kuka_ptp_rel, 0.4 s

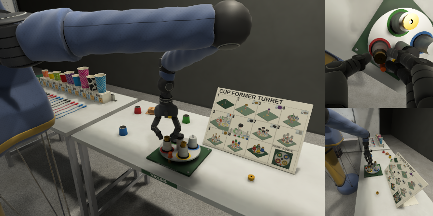R joints 101 62 -125 123 -66 -9 -156, 571 -390 123, 0 0 -100, 55 -83 0, 31, tips 0 -27 176, 15 26 178, -15 26 178. Torso joints 844. Base. Camera -248 -944 710, 75 53 -40, 57 -82 -2

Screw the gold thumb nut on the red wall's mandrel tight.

PTP_REL {A1 0.73, A2 -0.15, A3 -0.95, A4 0.11, A5 0.48, A6 0.17, A7 -7.99}
GRIP(31.3)
